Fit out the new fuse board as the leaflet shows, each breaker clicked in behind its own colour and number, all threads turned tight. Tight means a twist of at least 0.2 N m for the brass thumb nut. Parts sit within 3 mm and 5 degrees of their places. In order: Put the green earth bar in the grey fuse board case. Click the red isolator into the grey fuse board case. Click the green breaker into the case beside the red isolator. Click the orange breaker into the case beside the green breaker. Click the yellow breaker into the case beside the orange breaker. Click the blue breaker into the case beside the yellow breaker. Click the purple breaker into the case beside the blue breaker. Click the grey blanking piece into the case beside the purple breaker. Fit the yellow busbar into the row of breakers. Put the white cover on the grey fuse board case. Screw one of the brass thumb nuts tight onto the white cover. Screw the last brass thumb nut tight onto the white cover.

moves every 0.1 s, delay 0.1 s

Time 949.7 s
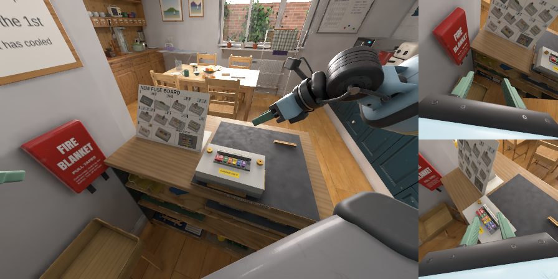C540 R538561344453574548572500569038e631542286 L396561294507574566599500490062e359544192 E480540

hold
hold
hold
hold
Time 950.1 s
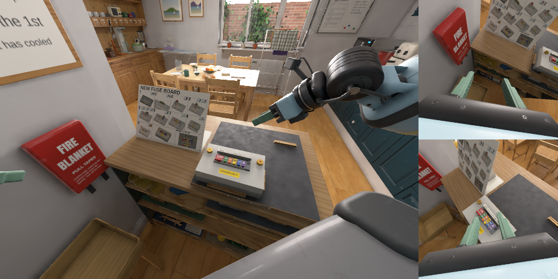C540 R538561344453574548572500569038e631542286 L396561294507574566599500490062e359544192 E480540

done
